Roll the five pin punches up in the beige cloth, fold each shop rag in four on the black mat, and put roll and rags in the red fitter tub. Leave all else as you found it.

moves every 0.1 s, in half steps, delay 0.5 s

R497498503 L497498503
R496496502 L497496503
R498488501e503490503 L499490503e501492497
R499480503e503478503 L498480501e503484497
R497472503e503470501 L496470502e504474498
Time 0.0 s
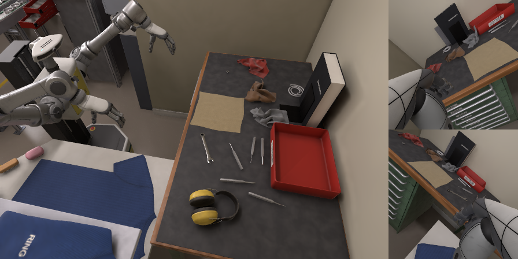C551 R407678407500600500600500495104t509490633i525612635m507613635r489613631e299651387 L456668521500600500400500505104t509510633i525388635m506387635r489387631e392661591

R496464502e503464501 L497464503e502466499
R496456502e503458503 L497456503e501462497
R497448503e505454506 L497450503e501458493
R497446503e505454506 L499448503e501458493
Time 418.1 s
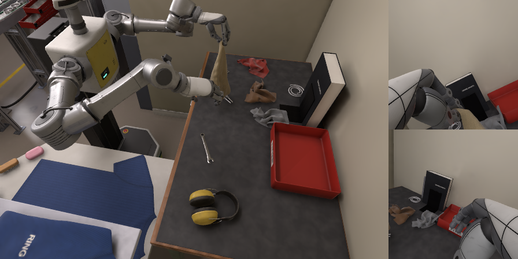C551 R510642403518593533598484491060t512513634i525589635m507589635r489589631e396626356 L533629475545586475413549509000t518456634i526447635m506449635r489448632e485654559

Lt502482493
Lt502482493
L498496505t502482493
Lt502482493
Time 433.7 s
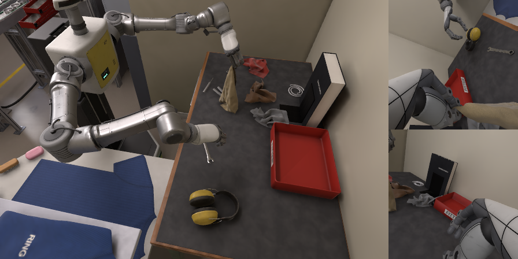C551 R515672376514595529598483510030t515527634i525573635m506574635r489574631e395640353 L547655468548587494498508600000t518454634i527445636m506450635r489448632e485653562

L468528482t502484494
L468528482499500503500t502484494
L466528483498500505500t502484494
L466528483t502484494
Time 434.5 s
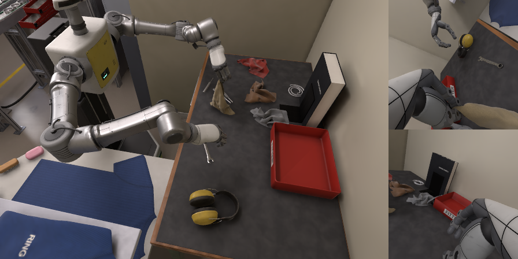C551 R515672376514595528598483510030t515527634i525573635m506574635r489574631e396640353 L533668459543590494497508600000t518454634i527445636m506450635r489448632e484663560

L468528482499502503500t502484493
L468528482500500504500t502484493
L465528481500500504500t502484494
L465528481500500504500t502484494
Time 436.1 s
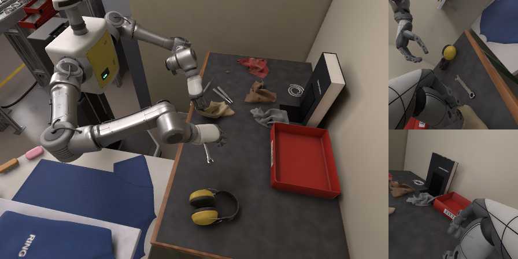C551 R515672376514595528598483510030t515527634i525573635m506574635r489574631e396640353 L505695440533594494496508600000t518454634i527445636m506450635r489448632e479682548

L468528482497500503500t502484494
L468528482497500503500t502484494
L468524484500500504500t502484494
L474520487t502484494
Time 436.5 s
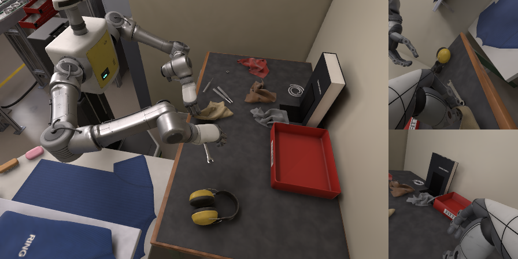C551 R515672376514595528598483510030t515527634i525573635m506574635r489574631e396640353 L498701435530595493497508600000t518454634i527446636m506450635r489448632e476687545

L480514489t502484494
L486510493498500501500t502484494
L492506497t502484494
Lt502484493
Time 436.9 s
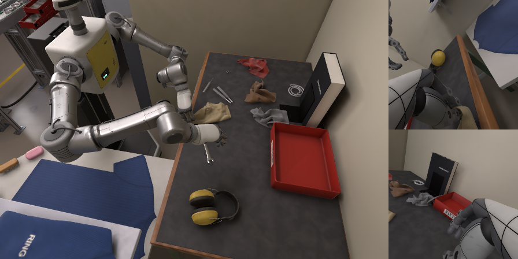C551 R515672376514595528598483510030t515527634i525573635m506574635r489574631e396640353 L490708430527596493496508600000t518454634i527446636m506450635r489448632e474691541

L497498503t502484493
Lt502484493
Lt502484494
Lt502483494
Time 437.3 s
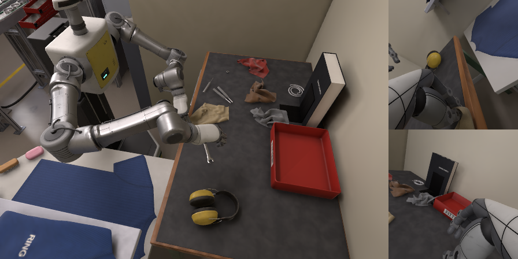C551 R515672376514595528598483510030t515527634i525573635m506574635r489574631e396640353 L487711428526596493496509600000t518454634i527446636m506450635r489448632e472693540

Lt502483494
Lt502484494
Lt502484493
Lt502484493
Lt502484493
L501496502t502484494
Lt502484494
Lt502484494
Lt502484494
Lt502484494
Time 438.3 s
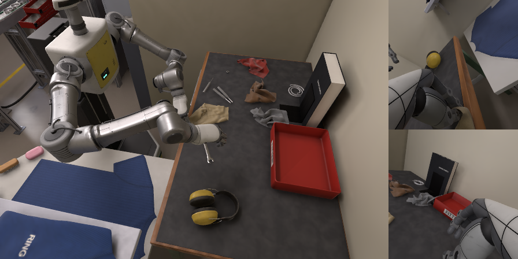C551 R515672376514595528598483510030t515527634i525573635m506574635r489574631e396640353 L487711428526596493496509600000t518454634i527446636m506450635r489448632e472694540

L499498503t501485494i496511496m500503498
L501500502t500494497i497503498m501496499r500494500
L502504504t498507499i499493499m501486500r500488500
L502506505t498513500i499491499m500486501r500484500
L502506505t497516501i499486500m500489501
L502506505t498510501i499489500m500491500r500493500
L502506505t499503500i500494500m500495500
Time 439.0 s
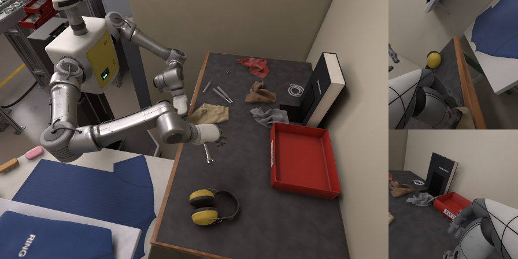C551 R515672376514595528598483510030t515527634i525573635m506574635r489574631e396640353 L487711428526596493496509600000t518454634i526445636m506449635r489448632e472693540

L502504505
L500502504t500499500i500501500
hold
hold
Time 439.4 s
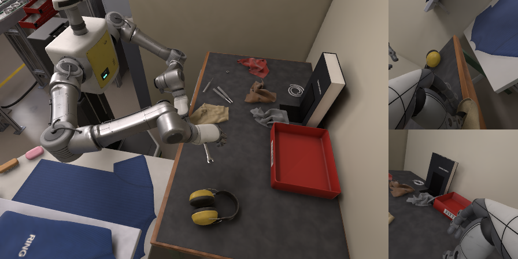C551 R515672376514595528598483510030t515527634i525573635m506574635r489574631e396640353 L488713429526596493496509600020t515468634i525431635m506433635r489431632e472694540

hold
hold
hold
R500500509499498498500t500502500i500499500m500498500r500497500 L499494503
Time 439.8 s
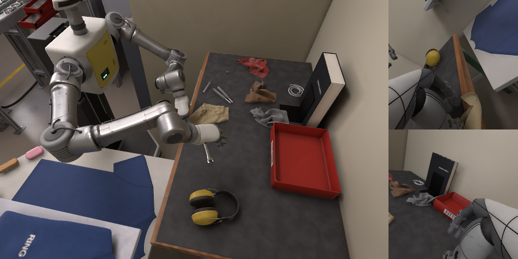C551 R515672376514595528598483510030t515527634i525573635m506574635r489574631e396640353 L489714429526596493496509600020t516468634i525431635m506431635r489431632e472695541

R501504517497494497500t501504500i500496500m500496500r500495500 L499488503
R505510526496492495500m500496500r500495500 L499482503
R509514533496490495500t501504500i500496500m500495500r500495500 L499476503
R511518543495486494500t500503500i500496500m500495500r500495500 L500470504
R512520550494484492500t500503500r500495500 L501468506t500499500m500501500r500503500
R513522551494482492500t500503500i500496500m500495500r500494500 L503468512t501496500i500504500m500505500r500506500
R513522551494482492500t500503500i500496500m500495500r500494500 L508472518499498503500
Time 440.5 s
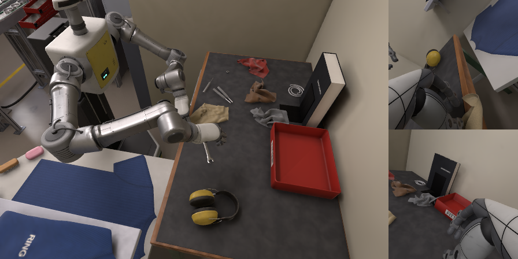C551 R516674379515595527597481514024t515531634i525570635m506571635r489570631e397641354 L489712429526596492496509600020t516468634i525431635m506431635r489431632e472694541

R509522553494484492500t501503500i500496500m500495500r500494500 L511478524494496505500t501496500m500505500r500506500
R506524552494486492500t501503500i500496500m500495500r500494500e521514508 L512484527489496505500t501496500i500504500m500505500r500506500
R506524552497486493500t501503500i500496500m500495500 L514490531489496505500i500504500m500505500r500506500
R503522554499486494500t501503500i500496500m500495500 L517492532490494507500t501497500i500504500m500505500r500506500
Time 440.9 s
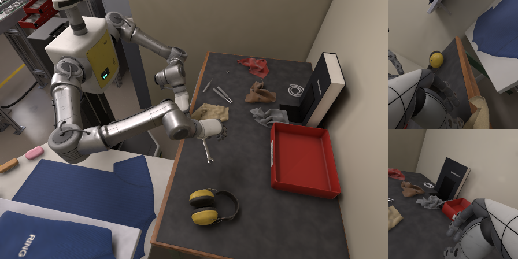C551 R519679388516596525594477526015t516534634i525566635m506565635r489564632e401645355 L489706430526596492496509600018t516466634i525432635m506433635r489433632e474690541

R502524552499486494500t501503500i500496500m500496500 L519494531490494507500t501497500i500504500m500505500
R501524550499486494500t501503500i500496500 L517494532491496504500t501497500i500504500m500505500
R499524551499486494500t501503500i500496500 L517494532491496504500t501497500i500504500m500503500
R498524554501488493500t500503501 L515494533490496507500t501497500i500505500
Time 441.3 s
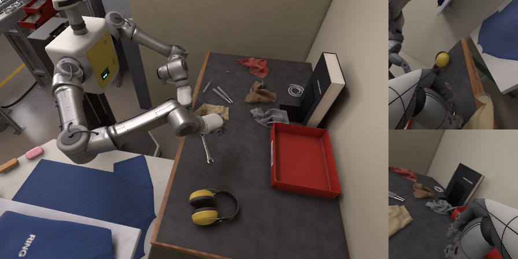C551 R521684399519595523589473538006t516538634i525561635m506559635r489557632e404648356 L492702435523596487493515599007t517461634i525437635m506439635r489441632e474691547

R500524553501488493500t500503501 L518494534490496507500t501497500
R500522553499486494500t501504500 L517496532489496505500t500499500i500501500
R500522553499486494500t500504498i500497499m500499499 L519498531489494505500t500495499i499503499m500502499
R500524553499488494500t501510496i499494498m500497499 L519502531490494507500t501489496i499506497m500503498
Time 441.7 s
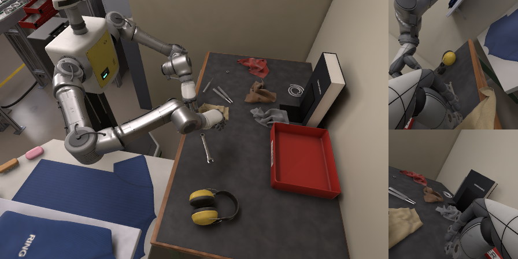C551 R522690410521595525583469547000t517541634i525557635m506555635r489556632e407653358 L496701441519596481488521597000t517458634i525442635m506445635r489445632e473694554

R501524550499488494500t501511496i498493498e523518516 L519506531492494506500t502484494i498509496m500505498
R500524553499488494500t500503499i499497499m500499500 L518508529491494504500t501492497i499505498m500502499
R500524553499488494500t500503499 L517512527491494504500t500499499i499502499m500501500
R500524553499486494500t500503499 L516516526493494503500i500501500
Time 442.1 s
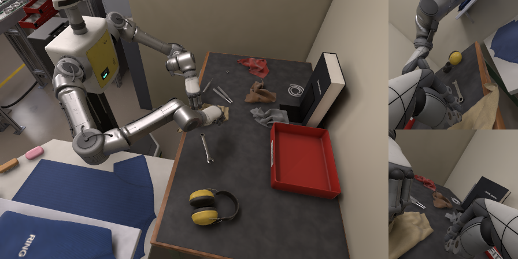C551 R523695421523594527576466555000t517544635i525556636m506555635r489556632e411659360 L500701448516595474484529594000t517456634i525444636m506445635r489445632e472698562

R501522550499486494500t500504499 L518518525492492502500
R501522550499488494500t500504499 L517518523492492502500
R498520545500490496500t500504499 L514516520493494503500t500497500i499503499
R499516536500492496500t500504499 L510514517495496502500t500497500
